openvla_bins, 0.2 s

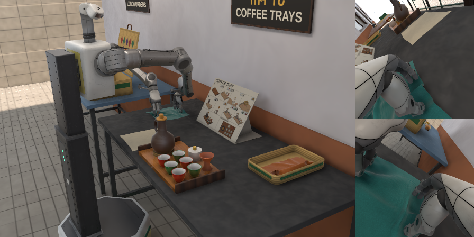R 4 -67 2416, 6 94 34, -33 -30 90, 72, tips 11 7 134, 26 95 135, 6 95 135, -11 44 71. L -156 -40 2377, 3 93 37, -33 -34 88, 56, tips 13 -15 134, 25 -87 135, 7 -87 135, -11 -44 71. Base. Camera 828, -4 -93 -36

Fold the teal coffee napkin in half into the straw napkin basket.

129 133 128 128 129 128 179 128 128 128 128 128 128 128 128 128 128 128 128 129 129 129 128 128 128 137 128 128 128 128 128 128 128 128 128 128 128 128 128 128 128
